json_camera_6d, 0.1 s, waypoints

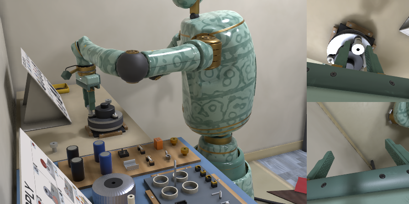R 259 -76 1980, 5 94 33, 0 33 -94, 110. L -235 12 1228, 4 95 32, -55 -25 80, 33. Base. Camera 1328, -3 -95 -32
{"right": {"position": [0.259, -0.076, 1.980], "rotation": [0.999, -0.044, -0.019, -0.003, 0.334, -0.942], "gripper": 0.110}, "left": {"position": [-0.235, 0.012, 1.228], "rotation": [-0.834, 0.206, -0.511, -0.550, -0.251, 0.796], "gripper": 0.033}, "base": [0.000, 0.000, 0.000]}

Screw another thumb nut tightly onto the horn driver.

{"right": {"position": [0.259, -0.076, 1.980], "rotation": [0.999, -0.044, -0.019, -0.003, 0.334, -0.942], "gripper": 0.110}, "left": {"position": [-0.236, 0.011, 1.228], "rotation": [-0.644, 0.270, -0.716, -0.765, -0.183, 0.618], "gripper": 0.033}, "base": [0.000, 0.000, 0.001]}
